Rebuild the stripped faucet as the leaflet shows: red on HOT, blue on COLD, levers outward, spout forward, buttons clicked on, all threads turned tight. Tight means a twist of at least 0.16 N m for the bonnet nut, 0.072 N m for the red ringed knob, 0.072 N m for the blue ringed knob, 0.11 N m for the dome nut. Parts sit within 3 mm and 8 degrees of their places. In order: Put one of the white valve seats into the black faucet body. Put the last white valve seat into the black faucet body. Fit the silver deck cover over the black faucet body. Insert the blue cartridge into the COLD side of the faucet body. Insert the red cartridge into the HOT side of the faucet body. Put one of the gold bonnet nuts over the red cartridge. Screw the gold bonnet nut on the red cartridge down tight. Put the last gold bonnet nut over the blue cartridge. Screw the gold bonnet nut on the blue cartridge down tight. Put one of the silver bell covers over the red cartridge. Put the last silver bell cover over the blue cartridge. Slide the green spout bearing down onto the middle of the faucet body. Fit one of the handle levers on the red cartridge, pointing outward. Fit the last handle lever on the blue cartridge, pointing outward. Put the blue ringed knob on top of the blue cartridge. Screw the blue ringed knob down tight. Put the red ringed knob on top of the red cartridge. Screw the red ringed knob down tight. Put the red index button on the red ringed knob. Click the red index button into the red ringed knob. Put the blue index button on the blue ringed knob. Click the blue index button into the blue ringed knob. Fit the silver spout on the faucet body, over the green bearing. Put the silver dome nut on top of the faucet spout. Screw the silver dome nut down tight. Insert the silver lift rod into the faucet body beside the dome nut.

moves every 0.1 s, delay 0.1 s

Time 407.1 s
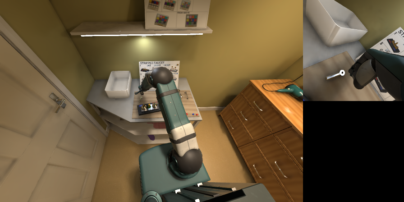C552 R477688418500600500466500594000t521544580i518548625m506544574e512572335 E488552

R499514474500498500500
R500517471500498500500
R500521478500498500500
R499522488
R492517496500498500500
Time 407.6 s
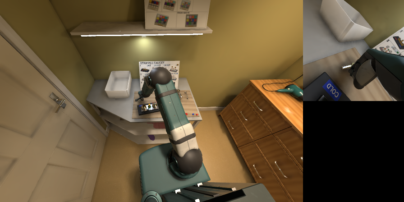C552 R477697406500600500463500593000t521544580i518548625m506544574e510571334 E488552

R485509500500497500500
R480503504500497500500
R480500507500498500500
R481500510500498500500
R482500512500498500500i499500500
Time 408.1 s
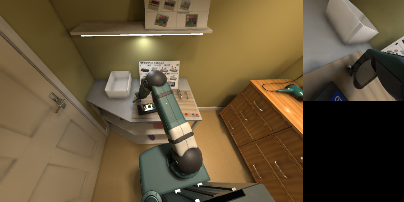C552 R469701408500600500459500591000t521544580i518547624m506544574e506577335 E488552

R485499515
R489497515
R498490511i500501500
R507483507500501500500
R517479509500503500500
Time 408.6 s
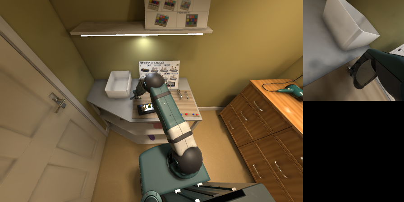C552 R464698414500600500458500591000t521544580i517547624m506544574e504580336 E488552

R522479513500505500500
R520483512500504500500i500502501
R515487509500503500500
R509494504
R504498502
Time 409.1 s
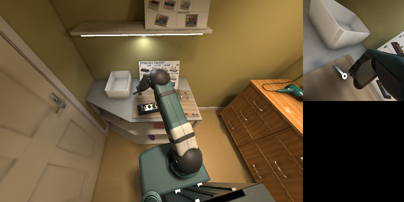C552 R473689419500600500463500593000t521544580i518547624m506544574e510574336 E488552

hold
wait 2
Rt500500502i499503501m500500501
Rt499498517i499517504m499501511
Rt496481538i501533504m499511532
Rt495453540i502548500m499539546
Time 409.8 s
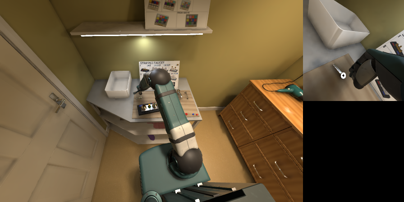C552 R473689420500600500463500593000t521544591i517558627m505543582e510574336 E488552

Rt496450525i504539497m501559537
Rt498462506i503527495m501545517
Rt499482498i505513496m501528502
hold
hold
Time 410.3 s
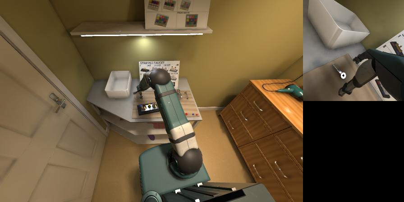C552 R473689420500600500463500593096t515489623i523601626m506604625e510574336 E488552

hold
R501492499501500501500t500514501i501493499m500489500
R501486497t500517501i500491499m500487500
R501492497i500491499m500487500
R501503497500500500500t500512500i500489500m501488500
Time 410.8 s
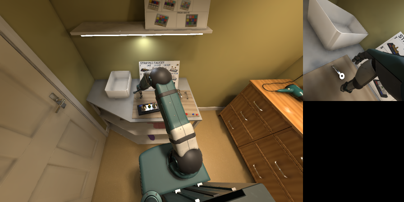C552 R473686419500600501464499593077t515502624i524593625m506595625e510572335 E488552

R501506499t500514500i500486500m501488500
Rt500514500i500487500m500488500
Rt500512500i500488500m500488500
Rt500499500i500499500m500495500
Rt500502500i500498500
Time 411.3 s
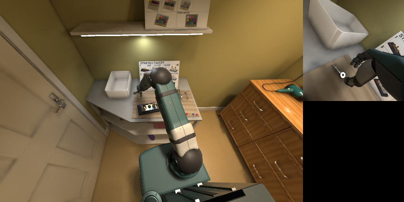C552 R474687418500600501464499593042t515519624i524575625m507576625e510572334 E488552

Rt500502500i500496500m500496500
Ri500495500
Rt500503500i500496500m500495500
Rt500504500m500499500
R500504500t500501500
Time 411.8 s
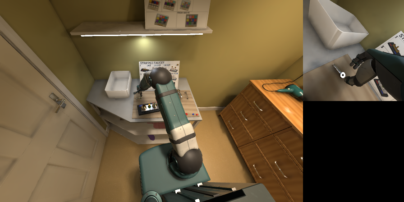C552 R474687418500600501464499593035t515521624i524571625m507572625e510572334 E488552

R500511500t500506499i500496500m500497500
R499519500t499500500i500499500m500499500
R499525499t500499500i500501500
R500525499i500502500
R500520500501500500500
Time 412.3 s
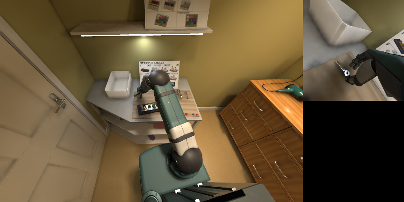C552 R473696418500600501464499593032t515524624i524570625m507571625e509577337 E488552

R500513500
R500506500
hold
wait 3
Rt500505500i500495500m500495500
hold
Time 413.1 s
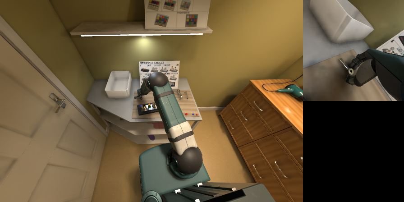C552 R473700418500600502463498593033t515523624i524571625m507571625e508581339 E488552

Ri500495500m500495500
Rt500504500i500495500m500495500
Rt500504500i500495500m500495500
Rt500504500i500495500m500495500
Rt500504500i500495500m500495500
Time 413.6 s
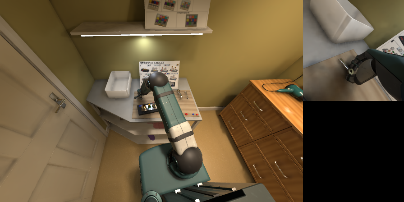C552 R473700418500600502463498593020t516529624i524563625m507563625e508581339 E488552

Rt500504500i500494500m500495500
Rt499500500i500500499m500498500
Rt500506499i499497499m500499499
Rt501511497i499496498m499497498
Rt501515495i499493498m499495497
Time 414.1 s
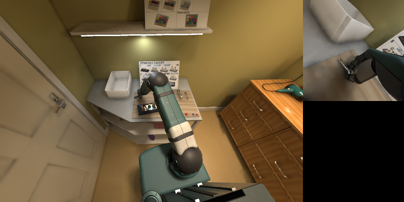C552 R473700418500600502463498593015t515529625i524560625m507559626e508581339 E488552

R501497497
R502488492i499492498m500494498
R504478483
R507471471500499500500i498491497
R510467462
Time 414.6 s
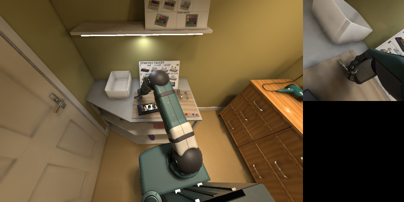C552 R474696415499600502463498593012t515532624i525560626m506559625e509576336 E488552

R511466458
R511466458500499500500
R512466458
R512469457499499500500
R512475457
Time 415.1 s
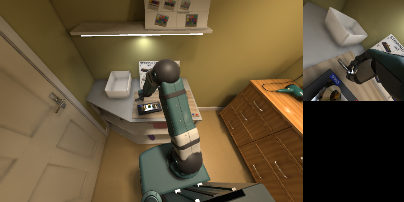C552 R480678394499600503462497592012t515532624i524559626m506558625e514554320 E488552

R510486465499499499500
R506503480
R502512492
hold
R500502499
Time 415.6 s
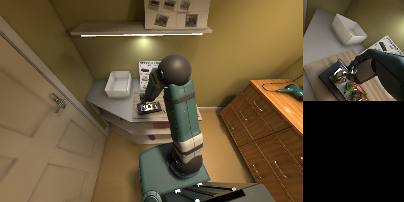C552 R484675379499600502461498592012t515531624i524559626m506558625e517547312 E488552

R500499500500500500500
R500500500
hold
hold
hold
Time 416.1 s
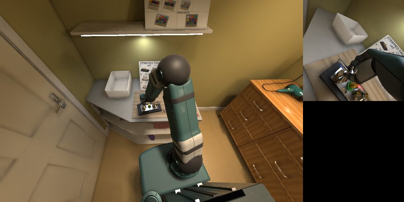C552 R484675379499600502461498592012t515531624i524559626m506558625e517547312 E488552

R500502501501500501500
R501505500501501501500
R501507500501501501500
R500507500
R500505500
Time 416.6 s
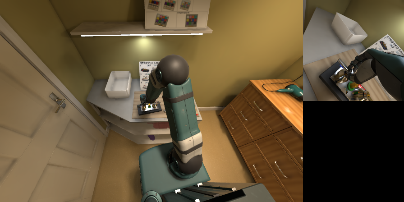C552 R484677379498600503461497592012t515532624i524559626m506558625e517548314 E488552

hold
hold
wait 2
R500500501
R500501501
R500501501
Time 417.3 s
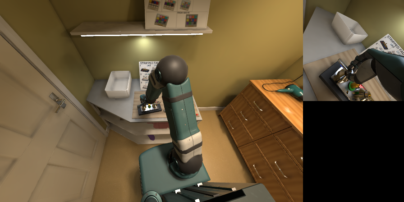C552 R484678380498600503461496592012t515532624i524559626m506558625e516549314 E488552

hold
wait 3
R500502500t502513497
R499503500
R499503500
hold
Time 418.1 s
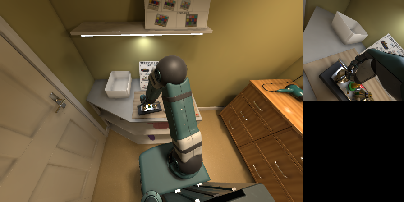C552 R484679380498600503461497592013t515531624i524559626m506558625e516549315 E488552

hold
hold
hold
R500502500
R500505500
hold
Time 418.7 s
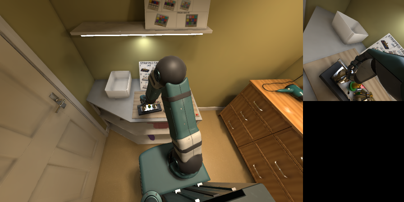C552 R484680380498600503461497592013t516531624i524559626m506558625e516550315 E488552

hold
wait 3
Rt501507498i499496499m500498499
Rt500499500i500499500m500499500
Rt500498500i500502500m500502500
Rt500496500i500504500m500504500
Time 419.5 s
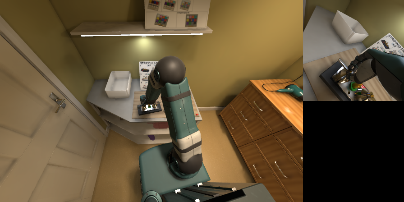C552 R484680380498600503461496592015t515530625i524560626m506558625e515550316 E488552

Rt500491500i500512500m500513500
Rm500512500
Rt500496500i500507500m500508500
Ri500501500
hold
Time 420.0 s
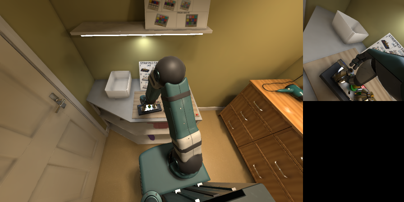C552 R484680380498600503461497592035t515522625i524571626m506571625e515550316 E488552

Rt500501500
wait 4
R500497500
R500490500
R500483500
R501477500
R501477500
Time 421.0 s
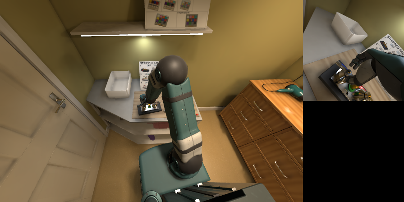C552 R484677380498600503461496592034t515523625i524571626m506571625e517548313 E488552

R500482500
R500489500
hold
R500499500
hold
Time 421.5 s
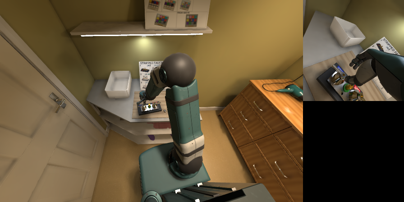C552 R484669380498600503461496592034t515523625i524571626m506571625e519544308 E488552

hold
Rt500499500i500502500m500499500
Rt499492501i498510501m499492496
Rt500480501i496523501m499476477
Rt500471499i494529498m500475462
Rt501473497i494524496m502485461
Rt500483497i495513497m501495476
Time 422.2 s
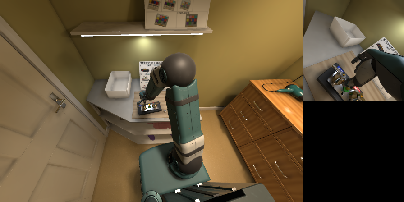C552 R484669380498600503461496592051t515505626i520593627m505548602e519544308 E488552

Rm500498490
Rm500499494
Rm500500495
R506501501500501500500t500517502i499488502
R516502503500504500500m500500499
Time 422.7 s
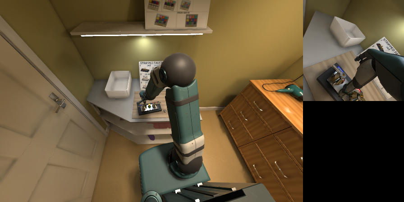C552 R484669380498600503461496592072t515488623i516606624m506543575e519544308 E488552

R530504505500507500500t500515501i500487501
R543506507500509500500t500510500i500489500
R551507506500511500500t500511500i500490500
R555508504500512500500t500512500i500490500
R557508502500513500500t500511500i500489500
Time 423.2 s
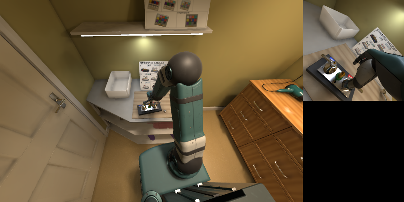C552 R503672382499600503476496597038t515512625i515585626m506543574e527544310 E488552

R557509499499513499500t500509500i500489500
R558509496499513499500t500500499i500498499
R558509493500513499500t501506499i501493499m500500498
R557508490500513499500t500500499i500497500m500501500
R556508487500514499500t500505499i500492499m500500499
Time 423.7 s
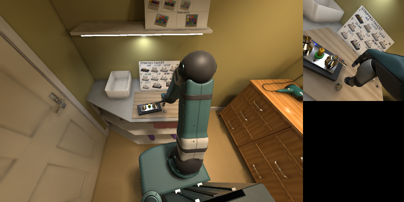C552 R532676380500600503500497600022t515522624i516573625m506543573e537545312 E488552

R556509484499514500500t500501500i500499500m500500501
R555510482499514499500t500503500i500497500
R553511479500514499500t500498501i500502501
R550513478500513499500t500503500i500496500m500500499
R539515481499511499500t500499500i500501500m500500501
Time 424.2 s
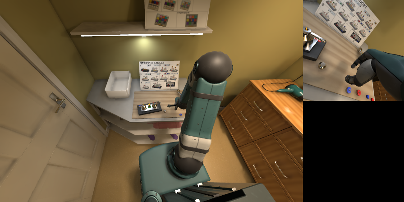C552 R556681372500600502523498597018t515524624i516570625m506543574e547546313 E488552

R524517487499507500500t500499500m500500501
R512514494m500500501
hold
hold
R501499499
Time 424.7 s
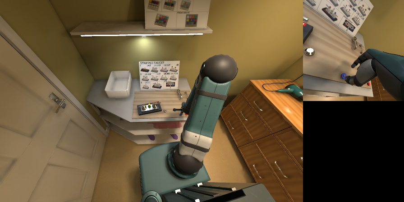C552 R567687366500600501533499594019t515523624i516571625m506543575e554550316 E488552

R501500499
hold
hold
hold
R501509500
R501519500501500500500
